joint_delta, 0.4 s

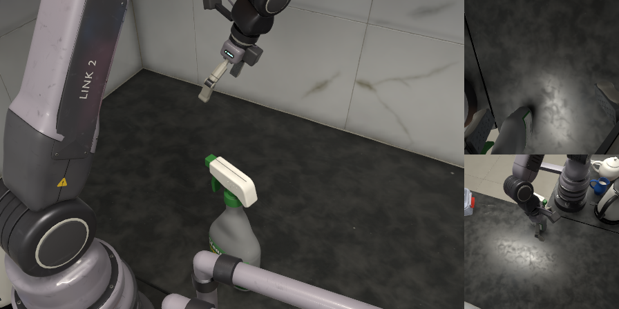R joints 13 25 107 24 59 65, 384 -16 1144, -7 38 -92, 100 -2 -8, 92. Camera -176 -349 1582, 64 35 -68, 48 -88 0

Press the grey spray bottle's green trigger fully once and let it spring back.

R545556445480639339500
